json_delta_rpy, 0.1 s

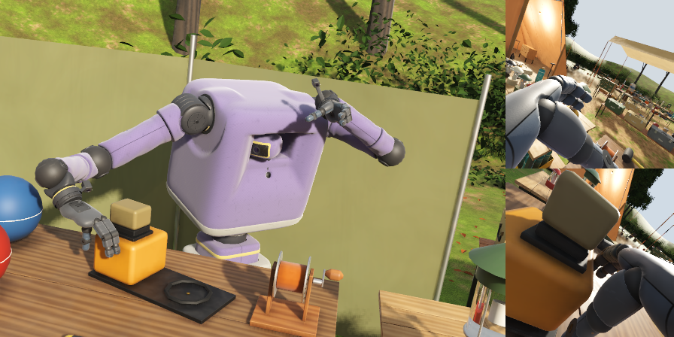R 429 -640 82, 21 17 -96, 93 28 26, 83, tips 17 -11 104, 26 92 106, 7 92 106. L 459 -43 383, 34 -89 -30, -94 -30 -19, 83, tips 17 11 104, 26 -92 107, 7 -92 107. Camera 1522 -1033 617, -78 57 -27, 56 82 12

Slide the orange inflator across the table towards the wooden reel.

{"right": {"position": {"x": -1.6, "y": 5.0, "z": 0.0}}}
